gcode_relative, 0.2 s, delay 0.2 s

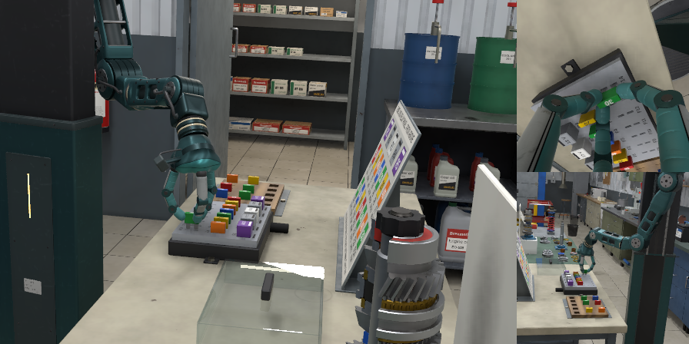R -167 -391 79, 1 -4 -100, 74 67 -2, 17, tips 0 -10 152, 24 14 151, -11 6 152. Base. Camera -1278 -896 480, 92 31 -25, 33 -94 5

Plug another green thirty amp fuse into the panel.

G91 G1 X-0.1 Y0.7 Z-5.1 A0.0 B0.0 C0.0 S1.6
